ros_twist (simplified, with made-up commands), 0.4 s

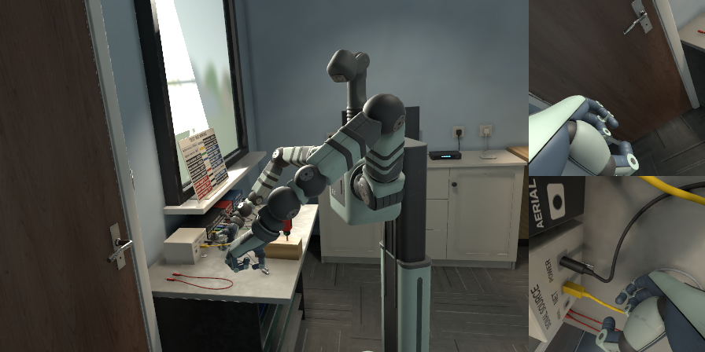R 555 -360 62, 81 59 0, -10 13 -99, 12, tips 14 22 91, 14 57 91, 5 36 62, -8 33 56. L 477 381 306, -3 -17 -99, -99 16 0, 13, tips 14 -21 91, 14 -58 92, 6 -37 62, -8 -34 56. Base. Camera 520 1197 739, -12 -96 -25, -99 15 -8

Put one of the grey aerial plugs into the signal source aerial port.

right_twist: {linear: {x: -0.014, y: -0.002, z: 0.020}, angular: {x: 0.00, y: 0.00, z: 0.00}}
right_gripper: {position: 0.012}
right_thumb: {thumb_x: 0.000, thumb_y: 0.000, thumb_z: 0.000}
right_index: {index_x: 0.000, index_y: 0.000, index_z: 0.000}
right_middle: {middle_x: 0.000, middle_y: 0.000, middle_z: 0.000}
right_ring: {ring_x: 0.000, ring_y: 0.000, ring_z: 0.000}
left_twist: {linear: {x: 0.000, y: 0.000, z: 0.000}, angular: {x: 0.00, y: 0.00, z: 0.00}}
left_gripper: {position: 0.014}
left_thumb: {thumb_x: 0.000, thumb_y: 0.000, thumb_z: 0.000}
left_index: {index_x: 0.000, index_y: 0.000, index_z: 0.000}
left_middle: {middle_x: 0.000, middle_y: 0.000, middle_z: 0.000}
left_ring: {ring_x: 0.000, ring_y: 0.000, ring_z: 0.000}
cmd_vel: {linear: {x: 0.000, y: 0.000}, angular: {z: 0.000}}
